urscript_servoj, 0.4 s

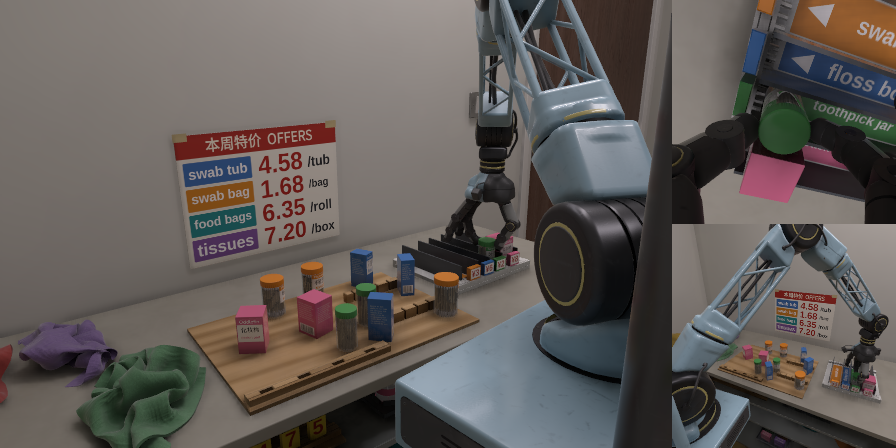R joints 32 39 -17 97 16 45 -68, 565 -485 96, 2 0 -100, 98 19 2, 39, tips 0 -32 176, 30 95 176, 0 30 178, -30 94 176. Torso joints 499. Camera -156 552 499, 76 -58 -28, -61 -79 -4
servoj([0.5612, 0.6749, -0.2899, 1.7006, 0.2770, 0.7868, -1.1802])
rq_move(190)
set_thumb([0.000, -0.032, 0.176])
set_index([0.030, 0.095, 0.176])
set_middle([0.000, 0.030, 0.178])
set_ring([-0.030, 0.094, 0.176])
set_torso([0.499])

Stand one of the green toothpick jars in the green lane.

servoj([0.5616, 0.6770, -0.2895, 1.6993, 0.2772, 0.7873, -1.1802])
rq_move(178)
set_thumb([0.000, -0.038, 0.176])
set_index([0.030, 0.097, 0.175])
set_middle([0.000, 0.036, 0.178])
set_ring([-0.030, 0.097, 0.175])
